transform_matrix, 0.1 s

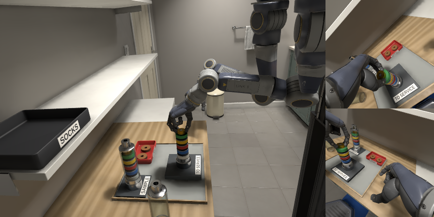R 378 -266 179, -8 42 -91, 98 20 0, 45, tips 15 6 125, 15 87 125, 6 44 74, -10 40 66, -21 39 59. L 427 -27 202, -1 -1 -100, -99 13 1, 23, tips 16 -28 124, 24 -65 125, 7 -67 125, -10 -42 56, -22 -42 51. Base. Camera 346 735 632, 18 -90 -40, -98 -15 -10
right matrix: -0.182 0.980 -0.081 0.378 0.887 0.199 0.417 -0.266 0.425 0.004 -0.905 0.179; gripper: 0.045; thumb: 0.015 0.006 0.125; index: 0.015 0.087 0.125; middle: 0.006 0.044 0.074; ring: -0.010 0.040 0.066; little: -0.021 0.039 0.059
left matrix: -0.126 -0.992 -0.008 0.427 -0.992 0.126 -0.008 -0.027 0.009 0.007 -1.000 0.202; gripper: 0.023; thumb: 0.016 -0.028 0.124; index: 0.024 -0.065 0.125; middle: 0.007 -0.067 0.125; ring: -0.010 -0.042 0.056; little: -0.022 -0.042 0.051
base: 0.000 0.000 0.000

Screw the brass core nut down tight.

right matrix: -0.182 0.980 -0.081 0.378 0.887 0.199 0.416 -0.266 0.424 0.003 -0.906 0.179; gripper: 0.044; thumb: 0.016 0.005 0.124
left matrix: -0.541 -0.841 -0.002 0.429 -0.841 0.541 -0.004 -0.025 0.004 0.000 -1.000 0.202; gripper: 0.008; thumb: 0.015 -0.054 0.114; index: 0.022 -0.052 0.121; middle: 0.006 -0.054 0.120; little: -0.021 -0.041 0.051
